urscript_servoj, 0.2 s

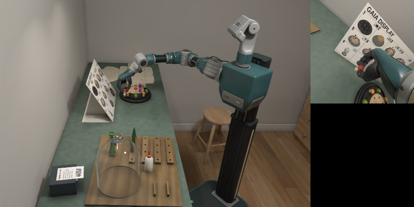R joints 114 113 -111 99 69 -58 21, 361 -618 166, 0 1 -100, 87 -50 0, 17, tips 15 30 124, 24 61 125, 6 62 126, -10 43 57, -22 41 52. Torso joints 705. Base. Camera 1236 729 965, -57 -67 -49, -78 62 6
servoj([1.9828, 1.9765, -1.9307, 1.7284, 1.2065, -1.0049, 0.3579])
rq_move(210)
set_thumb([0.015, 0.030, 0.124])
set_index([0.024, 0.061, 0.125])
set_middle([0.006, 0.062, 0.126])
set_ring([-0.010, 0.043, 0.057])
set_little([-0.022, 0.041, 0.052])
set_torso([0.705])
set_base([0.000, 0.000, 0.0000])

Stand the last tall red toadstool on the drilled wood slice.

servoj([1.9816, 2.0651, -1.8847, 1.6127, 1.3135, -0.9916, 0.1039])
rq_move(249)
set_thumb([0.015, 0.037, 0.122])
set_index([0.023, 0.059, 0.125])
set_middle([0.006, 0.058, 0.124])
set_little([-0.022, 0.041, 0.053])
set_base([0.000, 0.000, -0.0002])
